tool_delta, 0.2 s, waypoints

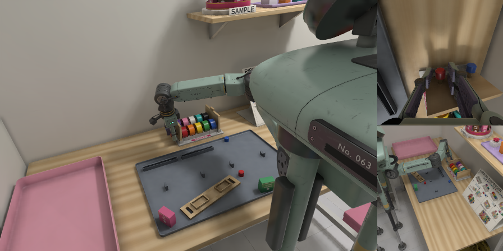R -120 618 972, 3 96 29, -36 -26 90, 34. Base. Camera 668, -4 51 86, 100 7 0

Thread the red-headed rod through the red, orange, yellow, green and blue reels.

R501500498500500500500 B500500500
